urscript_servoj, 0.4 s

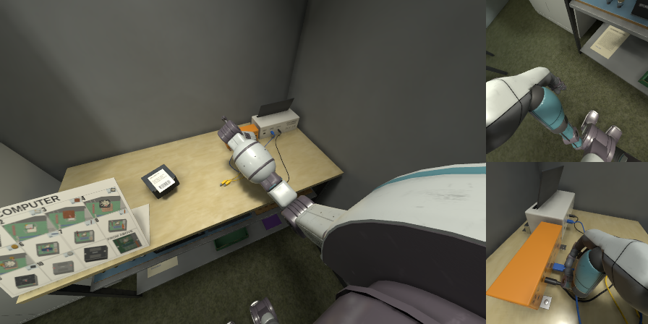R joints 38 17 -10 92 -19 -101 111, 748 -401 841, 41 -2 -91, -21 -98 -7, 0, tips 24 46 134, 29 66 136, 9 56 79. L joints -36 14 -1 132 -1 -75 77, 138 238 651, -18 -44 -88, -40 -79 47, 119, tips 21 14 152, 30 -130 154, 6 -130 154. Torso joints 525. Base. Head -31 49. Camera 148 -40 1496, 56 -33 -76, -51 -86 0
servoj([0.6672, 0.2989, -0.1804, 1.5972, -0.3354, -1.7608, 1.9350]) # right
rq_move(255) # right
set_thumb([0.024, 0.046, 0.134]) # right
set_index([0.029, 0.066, 0.136]) # right
set_middle([0.009, 0.056, 0.079]) # right
servoj([-0.6278, 0.2459, -0.0254, 2.2979, -0.0108, -1.3007, 1.3441]) # left
rq_move(0) # left
set_thumb([0.021, 0.014, 0.152]) # left
set_index([0.030, -0.130, 0.154]) # left
set_middle([0.006, -0.130, 0.154]) # left
set_torso([0.525])
set_base([0.000, 0.000, 0.0000])
set_head([-0.5350, 0.8558])

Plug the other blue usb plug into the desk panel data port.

servoj([0.6632, 0.2934, -0.1597, 1.6004, -0.3142, -1.7422, 1.9388]) # right
set_thumb([0.025, 0.052, 0.130]) # right
set_index([0.030, 0.058, 0.132]) # right
set_middle([0.008, 0.056, 0.079]) # right
servoj([-0.6267, 0.2461, -0.0255, 2.2973, -0.0103, -1.3020, 1.3439]) # left
set_thumb([0.021, 0.013, 0.152]) # left
set_base([0.000, 0.000, 0.0003])
